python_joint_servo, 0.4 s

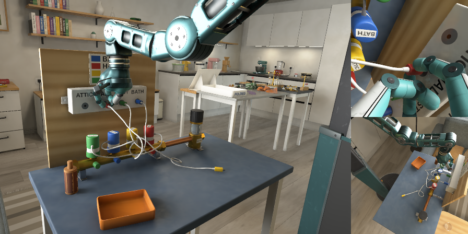R joints 54 44 57 1 -107 9, 425 -488 216, 26 -51 -82, 38 -73 57, 22, tips 0 30 107, 12 7 150, -11 7 149. Torso joints 813. Base. Camera 388 324 395, -23 -94 -25, -97 22 6
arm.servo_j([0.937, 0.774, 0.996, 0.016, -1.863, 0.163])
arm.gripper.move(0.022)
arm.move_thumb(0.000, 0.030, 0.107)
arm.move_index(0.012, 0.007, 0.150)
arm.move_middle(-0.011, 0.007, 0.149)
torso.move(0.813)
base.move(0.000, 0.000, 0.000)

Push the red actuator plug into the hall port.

arm.servo_j([0.941, 0.852, 0.835, 0.015, -1.779, 0.158])
arm.gripper.move(0.007)
arm.move_index(-0.009, -0.005, 0.136)
arm.move_middle(0.009, -0.005, 0.136)
